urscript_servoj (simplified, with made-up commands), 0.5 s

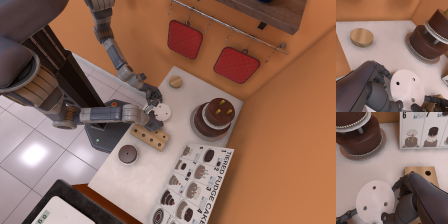R joints 8 -6 -23 108 6 -73 61, 404 -49 67, -3 65 -76, 79 -45 -42, 37, tips 15 12 124, 15 84 125, 6 44 74, -10 41 66, -21 40 59. L joints -42 -21 -5 108 -39 -54 138, 375 29 61, 50 -64 -59, -57 -75 33, 37, tips 15 -12 125, 14 -84 126, 6 -43 74, -10 -40 66, -21 -39 59. Torso joints 635. Base. Camera 461 -346 851, -1 40 -92, 96 25 10
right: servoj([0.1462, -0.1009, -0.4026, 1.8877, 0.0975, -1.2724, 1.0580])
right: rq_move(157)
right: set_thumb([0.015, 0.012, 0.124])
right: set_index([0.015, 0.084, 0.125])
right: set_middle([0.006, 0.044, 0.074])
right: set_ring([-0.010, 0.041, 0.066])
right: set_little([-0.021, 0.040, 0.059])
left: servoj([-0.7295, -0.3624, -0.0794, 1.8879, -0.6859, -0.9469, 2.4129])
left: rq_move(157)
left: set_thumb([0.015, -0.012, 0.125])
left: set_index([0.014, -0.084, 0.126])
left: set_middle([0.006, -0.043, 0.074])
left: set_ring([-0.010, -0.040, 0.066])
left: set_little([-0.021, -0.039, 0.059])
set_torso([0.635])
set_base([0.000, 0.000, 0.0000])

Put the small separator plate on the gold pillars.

right: servoj([0.0982, 0.2072, -0.4327, 1.8876, 0.1567, -1.5321, 1.2393])
right: rq_move(198)
right: set_index([0.017, 0.074, 0.125])
right: set_ring([-0.010, 0.040, 0.065])
left: servoj([-0.6760, -0.1829, 0.0725, 2.0253, -0.3826, -1.0892, 1.9809])
left: rq_move(198)
left: set_index([0.016, -0.075, 0.125])
left: set_middle([0.006, -0.043, 0.075])
